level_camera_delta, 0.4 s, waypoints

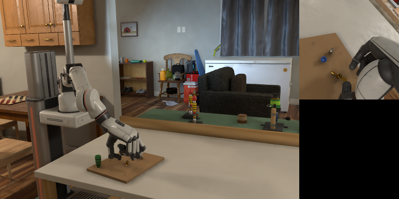R -112 497 1148, -1 100 0, 100 1 -9, 20, tips 24 37 155, 24 96 157, 9 62 105, -14 57 94, -31 56 85. Base. Camera 535, -1 21 98, 100 3 0

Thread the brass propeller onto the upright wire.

R502499503500500500501t500500500i500500500m500500500r500500499l500500500 B500500500
